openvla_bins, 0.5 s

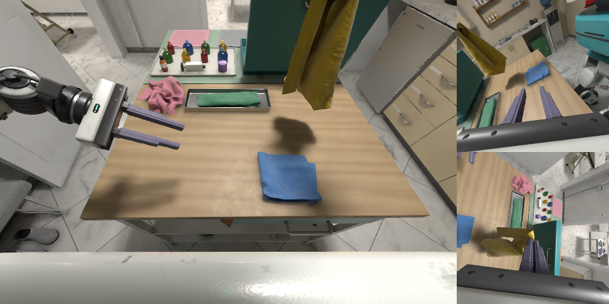R 215 -347 276, -29 -7 96, 6 -100 -5, 2. L -122 -38 397, 87 25 42, -14 95 -28, 37. Base. Head 0 55. Camera 1310, 0 -57 -82

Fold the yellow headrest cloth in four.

70 167 93 95 92 122 5 117 114 126 93 144 100 74 128 128 128 128 128
